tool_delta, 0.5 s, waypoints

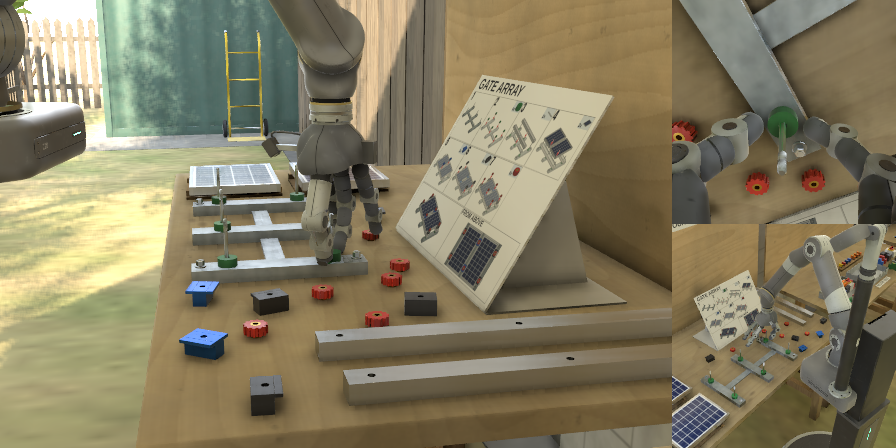R -8 304 1082, 0 100 0, 36 0 93, 35, tips 0 -30 175, 30 111 168, 0 28 177, -30 110 168. Base. Camera 348, 0 25 97, 100 1 0

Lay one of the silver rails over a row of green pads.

R500500389500500500503t500499501i500514489m500502501r500514489 B500500500
